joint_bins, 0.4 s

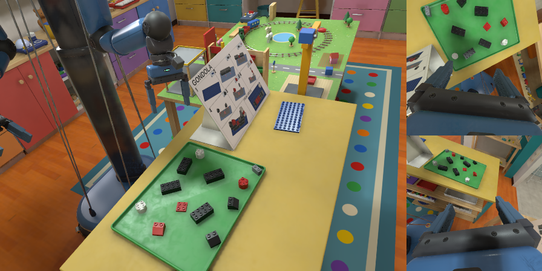R joints -1 -15 108 55 -72 81, 417 -36 250, 33 78 -53, 92 -15 35, 94. L joints 49 -13 125 12 -101 159, 314 414 256, 28 0 -96, 40 -91 12, 94. Torso joints 845. Base. Camera 1013 553 709, -76 -6 -64, 2 99 -12

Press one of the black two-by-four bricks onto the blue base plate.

127 128 128 127 129 129 255 129 129 127 128 128 127 255 128 93 175 117
